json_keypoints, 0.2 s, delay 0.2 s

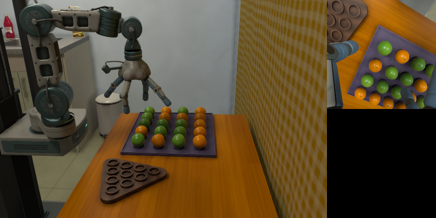R 439 -74 190, 0 0 -100, 33 94 -1, 115, tips 0 -66 158, 124 0 138, 0 68 158, -124 0 138. Base. Camera 650 -1096 580, -10 92 -37, 99 10 -3
{"arm": {"points": [439.1, -73.0, 310.3, 416.6, -137.1, 190.7, 460.8, -10.0, 189.9], "thumb": [0.0, -65.7, 157.5], "index": [123.7, 0.0, 138.0], "middle": [0.0, 67.8, 157.7], "ring": [-123.7, 0.0, 138.0]}, "base": [0.0, 0.0, 0.000]}

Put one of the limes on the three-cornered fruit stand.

{"arm": {"points": [435.3, -64.7, 240.3, 406.4, -106.3, 120.4, 464.5, -23.4, 120.3], "thumb": [0.0, -47.0, 157.6], "index": [123.5, 0.0, 138.2], "middle": [0.0, 49.8, 157.7], "ring": [-123.5, 0.0, 138.2]}}
